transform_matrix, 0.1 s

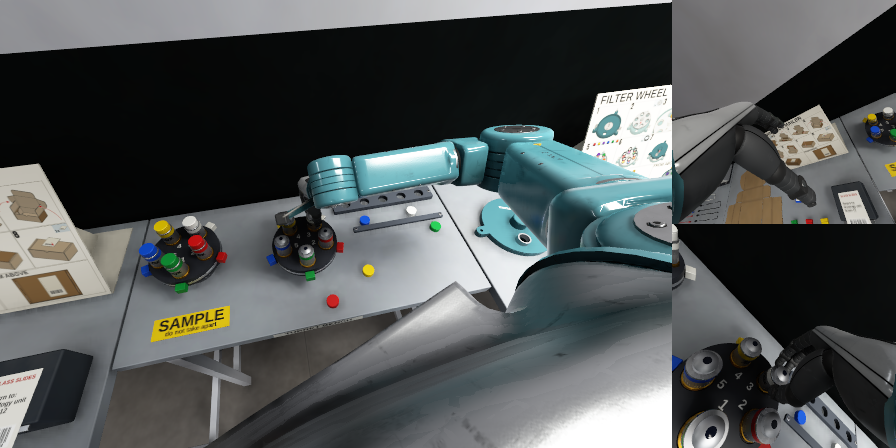R 450 -186 118, 0 0 -100, 97 -22 0, 27, tips 13 25 124, 23 67 125, 5 67 125. L 446 352 528, 0 0 -100, -100 0 0, 96, tips 15 12 123, 21 -106 124, 4 -106 125. Base. Head -31 54. Camera 105 -37 589, 50 -31 -81, -52 -85 0
right matrix: 0.224 0.975 -0.001 0.450 0.975 -0.224 0.004 -0.186 0.003 -0.002 -1.000 0.118; gripper: 0.027; thumb: 0.013 0.025 0.124; index: 0.023 0.067 0.125; middle: 0.005 0.067 0.125
left matrix: 0.000 -1.000 -0.003 0.446 -1.000 0.000 -0.002 0.352 0.002 0.003 -1.000 0.528; gripper: 0.096; thumb: 0.015 0.012 0.123; index: 0.021 -0.106 0.124; middle: 0.004 -0.106 0.125
base: 0.000 0.000 0.000
head: -0.546 0.939

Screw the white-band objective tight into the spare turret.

right matrix: -0.088 0.996 -0.006 0.449 0.996 0.088 -0.005 -0.185 -0.005 -0.006 -1.000 0.121; gripper: 0.030; thumb: 0.014 0.023 0.124; index: 0.023 0.069 0.125; middle: 0.005 0.069 0.125
left matrix: 0.000 -1.000 -0.002 0.446 -1.000 0.000 -0.002 0.351 0.002 0.002 -1.000 0.529
head: -0.543 0.938
